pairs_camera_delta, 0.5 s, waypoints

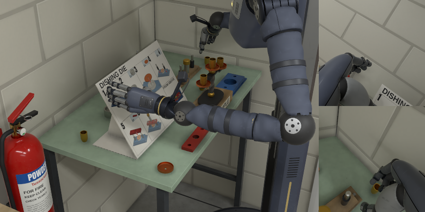R 193 -270 2139, -24 79 56, 6 -56 82, 24, tips 15 20 124, 15 74 126, 6 44 74, -10 40 66, -21 39 60. L -96 -59 1435, -42 -29 86, 89 8 46, 96, tips 15 12 123, 21 -106 124, 4 -106 125, -13 -107 122, -28 -104 102. Base. Camera 989, -2 -86 -51

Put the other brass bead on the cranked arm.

R: position x=+111 y=+41 z=+64 rotation rx=-1.3 ry=+18.5 rz=+18.1 grip=+1 thumb thumb_x=+0 thumb_y=-1 thumb_z=+0 index index_x=+0 index_y=+1 index_z=+0 middle middle_x=+0 middle_y=+0 middle_z=+1 ring ring_x=+0 ring_y=-1 ring_z=+0 little little_x=+0 little_y=+0 little_z=+0 | L: position x=+0 y=+0 z=+0 | base forward=+0 left=+0 turn_left=+0.0
